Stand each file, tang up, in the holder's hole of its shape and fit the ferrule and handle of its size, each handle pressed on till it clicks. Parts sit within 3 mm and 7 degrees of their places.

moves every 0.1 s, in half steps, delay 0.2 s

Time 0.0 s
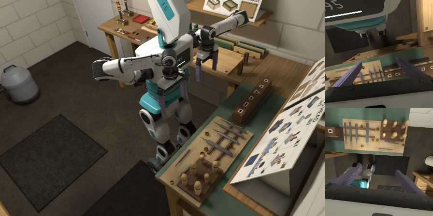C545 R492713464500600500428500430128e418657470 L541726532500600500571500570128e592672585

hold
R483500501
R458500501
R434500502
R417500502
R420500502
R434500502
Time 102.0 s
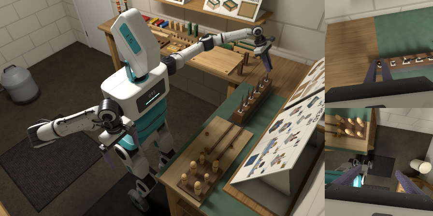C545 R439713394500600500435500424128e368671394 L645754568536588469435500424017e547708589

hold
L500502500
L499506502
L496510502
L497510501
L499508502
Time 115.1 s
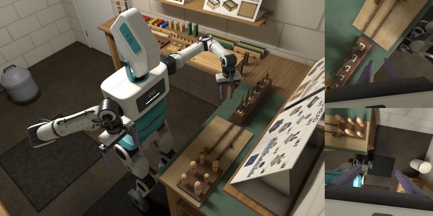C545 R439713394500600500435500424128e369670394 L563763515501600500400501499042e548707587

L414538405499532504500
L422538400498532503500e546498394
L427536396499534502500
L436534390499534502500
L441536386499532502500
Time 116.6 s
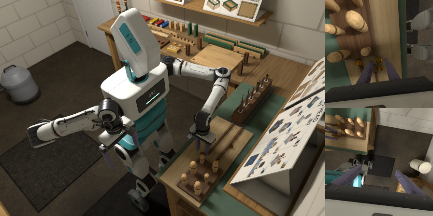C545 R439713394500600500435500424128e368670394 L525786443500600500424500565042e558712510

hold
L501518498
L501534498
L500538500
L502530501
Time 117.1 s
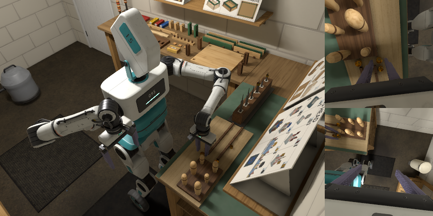C545 R439713394500600500435500424128e368671394 L525789443500600500424500565042e558714510

L500518500
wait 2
L500500500500500500460
L500500500500500500460
L500500500500500500460
hold
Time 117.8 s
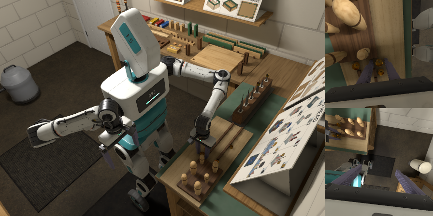C545 R439713394500600500435500424128e368671394 L525793443500600500424500565042e558716510

L500500500500500500475
hold
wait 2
L502470508
L503442521
L508438556500496500500
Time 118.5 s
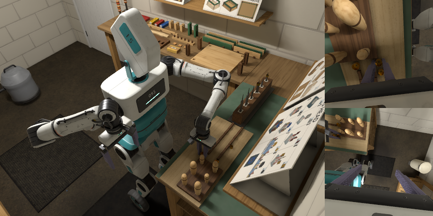C545 R439713394500600500435500424128e368671394 L525793444500600500424500565025e558715511

L515448589502494501500
L519452609502494501500
L521454613502492501500
L530452611502492501500
L542450607504492501500
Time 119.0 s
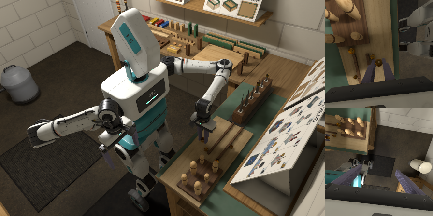C545 R439713394500600500435500424128e368671394 L528777464500600499422501562025e564708535

L553448600504492501500
L563448593502494501500
L572448586502494501500
L580448582503492499500
L588448573503492499500
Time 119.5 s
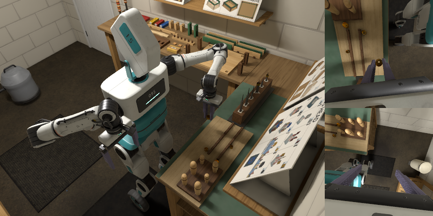C545 R439713394500600500435500424128e368671394 L542763491500600499418500557025e559704567

L594448565503492499500
L599450556503492499500
L606452546501492498500e489488517
L613452536501492498500
L614454530501494498500
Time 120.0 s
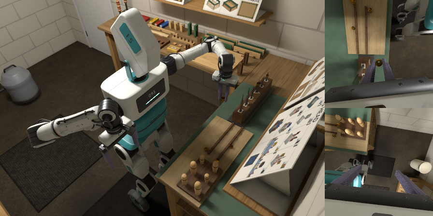C545 R439713394500600500435500424128e368671394 L567749510499600500414500550025e553703581

L612458524501494498500
L602464517501494498500
L576486512502496497500
L549508509501496496500
L526510505
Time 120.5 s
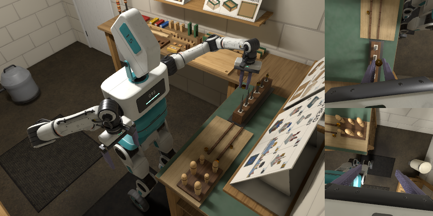C545 R439713394500600500435500424128e368671394 L595738517498600499411499545025e556700573

L509504501
hold
hold
hold
hold
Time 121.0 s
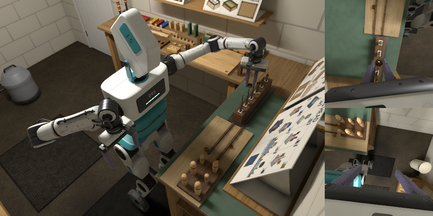C545 R439713394500600500435500424128e368671394 L599740517500600500410500544025e557700573

L500504500
L498510499
L500512500
L500510500
L500508500
L500508500
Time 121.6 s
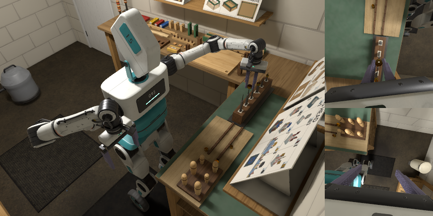C545 R439713394500600500435500424128e368671394 L599742517500600500410500544025e556701573

L500506500
hold
hold
hold
L500526500
L500552500
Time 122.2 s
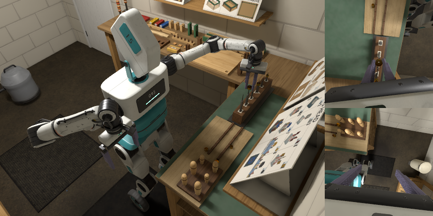C545 R439713394500600500435500424128e368671394 L599743517500600500410500544025e556701574

L502554501
L500540500500500500511
L500520500
L500506500
hold
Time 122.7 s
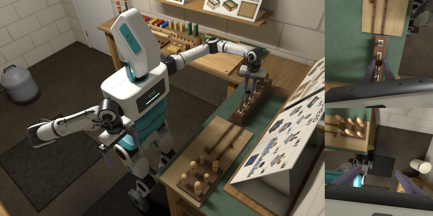C545 R439713394500600500435500424128e368671394 L599754517500600500410500544025e556705576

hold
hold
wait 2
L500470500
L499440494500498500503
L494428477501490498500e510470471
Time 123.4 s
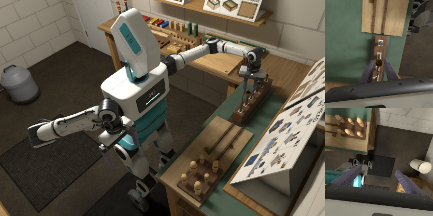C545 R439713394500600500435500424128e368671394 L599754518500600500410500544036e556704576

L488434453503478495500
L479448423506464492500
L468466400504454491500e517450427
L457490392502452489500e511452433
L449512396499452490500e510472435
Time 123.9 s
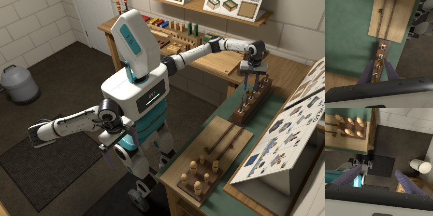C545 R439712394500600500435500424128e369671395 L596737504504600503403503524039e560694562

L440532402497454493500e509492439
L433542410494456494500e508500441
L426548417493458496500e507508447
L423556425494460498500e504510450
L419560434493462500500
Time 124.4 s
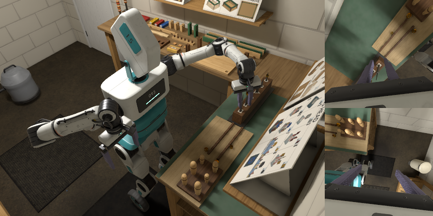C545 R439713394500600500435500424128e368671394 L580743477510599506403511481039e562691545

L414564441493462503500
L413568447492464504500
L413572454492466504500
L413576461494468506500
L414580467494470508500
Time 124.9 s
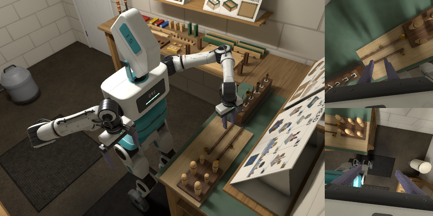C545 R439713394500600500435500424128e369671394 L557761460508600503415508447039e563696531

L420578473494474508500
L428572478496478507500
L443556484497482505500
L459538490498486506500
L479520496
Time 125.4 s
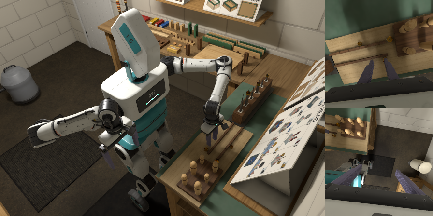C545 R439713394500600500435500424128e368671395 L535782452502600501431502428039e561706520

hold
L500500500
hold
hold
L500518500
L500534500
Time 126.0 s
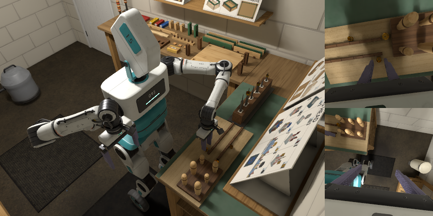C545 R439713394500600500435500424128e368671394 L531785451500600500434500425039e561708519

L500538500
L499532502
L500518500498500499500
hold
hold
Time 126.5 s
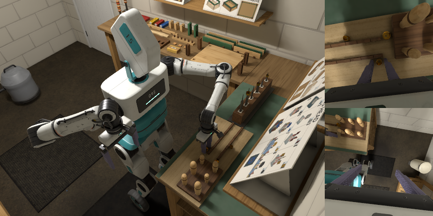C545 R439713394500600500435500424128e368671394 L531793451500600500434500425039e561712519

L500500500500500500461
hold
hold
hold
hold
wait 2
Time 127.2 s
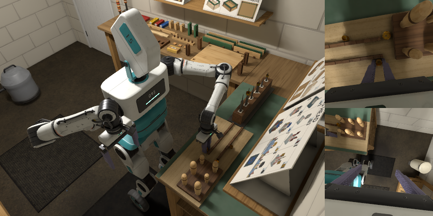C545 R439713394500600500435500424128e368671394 L531793451500600500434500425021e561712519

hold
L505472503501500498500
L516442506501498498500
L542428513502496497500
L569428522504496493500
L588426527506496492500
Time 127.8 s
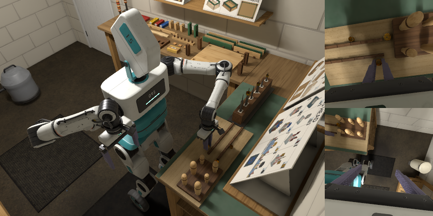C545 R439713394500600500435500424128e368671394 L536783453502600501435501424021e562707522

L593428530506494492500
L594430536506494492500
L595434541506494492500
L593438548506494492500
L590440553506492492500
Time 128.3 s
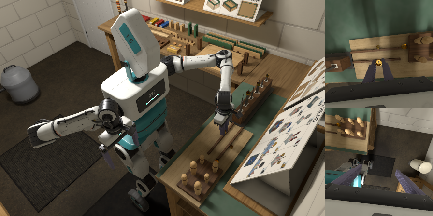C545 R439713394500600500435500424128e368671394 L561764462508600505440509421021e563698534

L588442559504492493500
L586444562505492496500
L583446570504492498500
L579450576503492499500e493482546
L573454582500492500500
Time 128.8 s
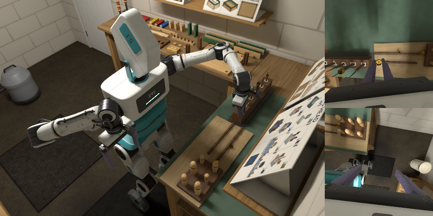C545 R439713394500600500435500424128e368671394 L585748479512599510446515417021e562693545

L568458586500492500500
L562468594498492503500
L556478600497492505500
L548492604496492507500
L540508606493492507500
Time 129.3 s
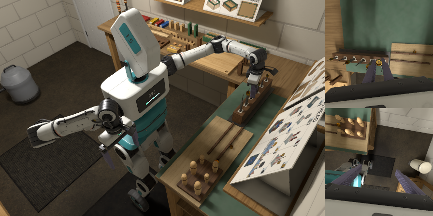C545 R439713394500600500435500424128e368671394 L603738504508599508452511413021e560692560

L530526599490494508500
L521538588490496508500
L512542561494498506500
L508538532498498503500
L502524511
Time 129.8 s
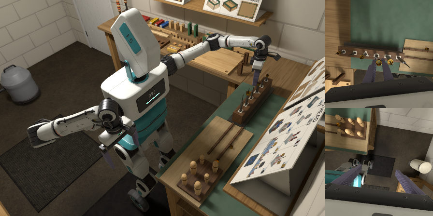C545 R439712395500600500435500424128e368671394 L610745529501600500456500410021e555699576

L501508503500500500500
hold
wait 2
L500502500
L500506500
L500510500
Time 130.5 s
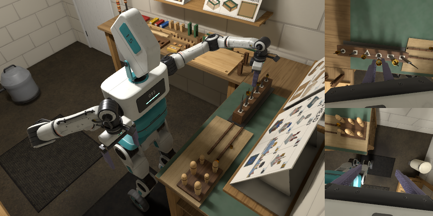C545 R439713394500600500435500424128e368671394 L610748530500600500456500410021e555700577

L500512500
L500510500
L500508500
L500506500
hold
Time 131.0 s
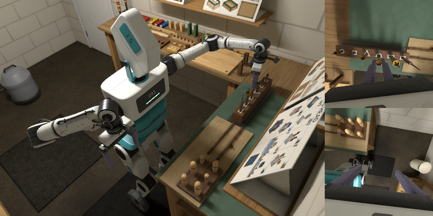C545 R439713394500600500435500424128e368671394 L610751530500600500456500410021e554701577

hold
hold
L500524500
L500544500
L499544502
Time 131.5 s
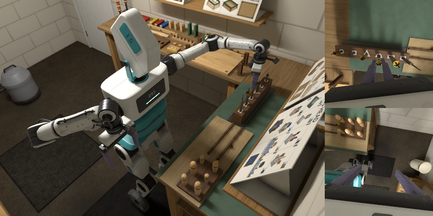C545 R439713394500600500435500424128e368671394 L610753530500600500456500410021e554702578

L500532500500500500511
L500516500
hold
L500500500
hold
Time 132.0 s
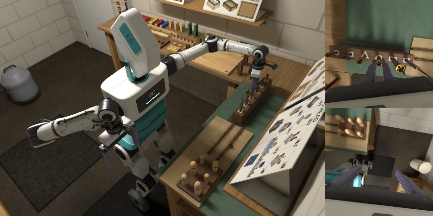C545 R439713394500600500435500424128e368671394 L610760531500600500456500410022e554704579

hold
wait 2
L500468500
L501438496500498500510e501478491
L498432477501492498500
L498444453502484497500
